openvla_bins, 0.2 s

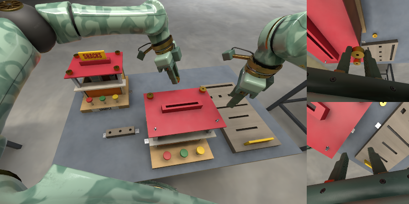R 277 -10 410, 0 60 80, 52 -68 51, 43. L 87 -95 463, 42 64 64, 32 -76 56, 26. Base. Camera 583, 0 -60 -80

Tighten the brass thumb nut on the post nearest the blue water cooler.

103 103 141 128 110 103 99 113 144 94 128 128 128 1 128 128 128
